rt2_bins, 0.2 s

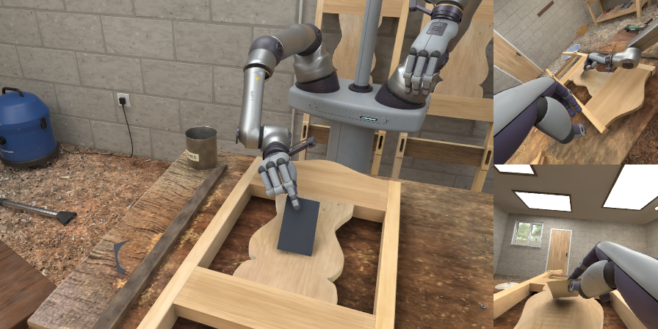R 795 79 839, 58 62 -53, 72 -8 69, 0, tips 16 44 138, 23 56 138, 5 33 86, -11 28 75. L 446 228 1013, -1 0 -100, -99 14 1, 24, tips 16 -31 137, 24 -71 138, 6 -72 138, -14 -73 134. Camera 1432 316 1335, -75 -41 -51, -48 88 1

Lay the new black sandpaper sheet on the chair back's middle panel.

0 121 127 128 128 128 128 245 127 118 128 129 136 128 128 130 132 128 129 132 128 128 128 128 128 128 197 128 128 128 128 128 128 128 128 128 128 128 128
